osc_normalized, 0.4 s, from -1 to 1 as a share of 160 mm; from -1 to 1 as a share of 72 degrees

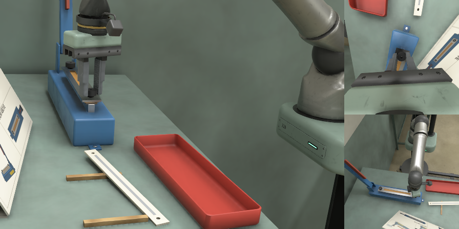R 690 85 107, -1 0 -100, 93 36 -1, 23. Camera 916 1164 422, -34 -89 -31, -94 33 9

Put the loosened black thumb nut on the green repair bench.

[-0.004, -0.002, 0.020, 0.002, -0.002, 0.192, 1.00]
